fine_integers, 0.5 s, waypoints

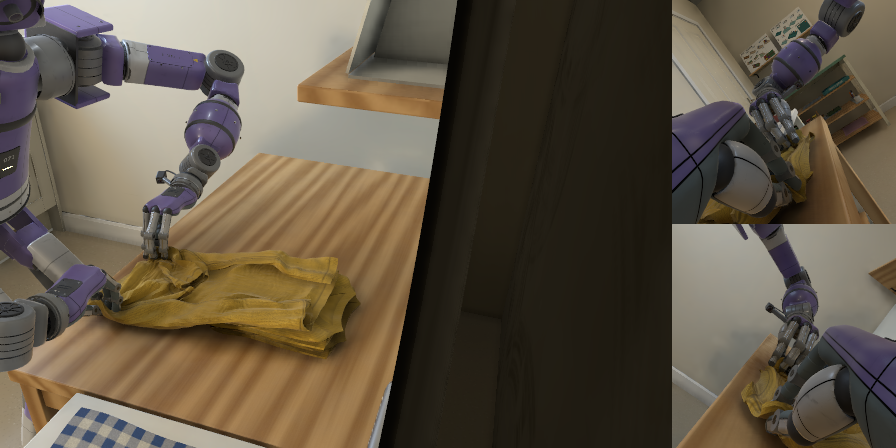R 423 -180 21, -9 56 -82, -14 81 57, 0, tips 17 39 125, 21 53 126, 3 47 126, -13 47 122. L 394 -13 21, 10 -56 -82, -14 81 -57, 0, tips 10 -46 123, 22 -52 126, 4 -61 125, -13 -52 122. Base. Camera 1044 -708 592, -32 81 -49, 92 38 3
42301,-18005,2119,2477,-29433,-9197,0,1657,3880,12493,2143,5263,12630,325,4740,12575,-1252,4658,12181,39430,-1348,2116,-2542,29375,-9241,0,988,-4625,12268,2210,-5241,12623,405,-6089,12473,-1305,-5163,12219,0,0,0

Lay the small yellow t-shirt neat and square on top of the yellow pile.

42325,-18150,2052,2559,-30409,-5792,0,1564,4027,12144,2034,5517,12381,397,5956,12524,-1301,6235,12278,39369,-1370,2025,-2635,30457,-5772,0,1538,-4072,12169,2115,-5892,12523,399,-6440,12423,-1307,-6325,12221,6,0,0
